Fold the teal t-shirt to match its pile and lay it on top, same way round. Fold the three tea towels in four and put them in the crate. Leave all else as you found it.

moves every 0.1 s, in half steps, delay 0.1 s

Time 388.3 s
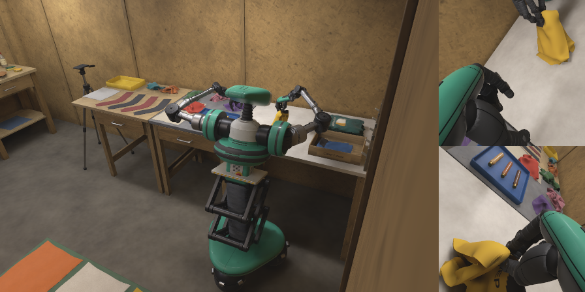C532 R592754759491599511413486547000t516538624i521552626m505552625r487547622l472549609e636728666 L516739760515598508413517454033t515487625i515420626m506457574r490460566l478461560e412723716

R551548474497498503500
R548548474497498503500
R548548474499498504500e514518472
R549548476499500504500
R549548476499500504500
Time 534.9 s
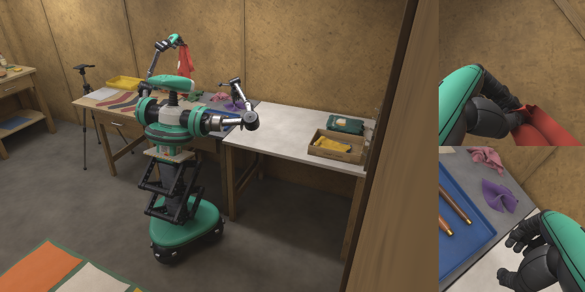C532 R511734776500600507512493599031t515524624i521570625m504570625r487570622l472573609e533722674 L420649857544558569470582451000t516462625i522450625m505452625r487453621l473451609e349715808

hold
hold
hold
hold
hold
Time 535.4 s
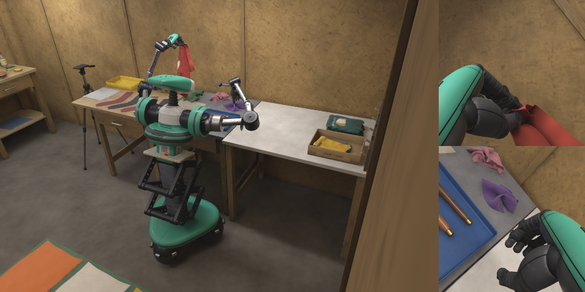C532 R511734776500600507512493599031t515524624i521570625m504570625r487570622l472573609e533722674 L420649857544558569470582451000t516462625i522450625m505452625r487453621l473451609e349715808

hold
hold
hold
hold
hold
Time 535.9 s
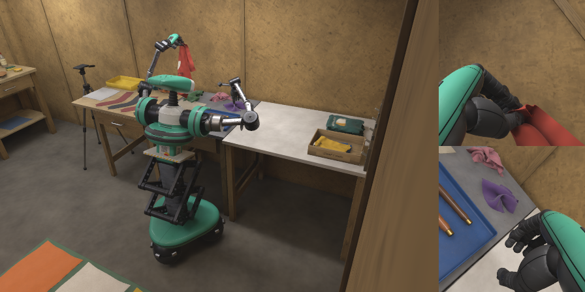C532 R511734776500600507512493599031t515524624i521570625m504570625r487570622l472573609e533722674 L420649857544558569470582451000t516462625i522450625m505452625r487453621l473451609e349715808

hold
hold
hold
hold
hold
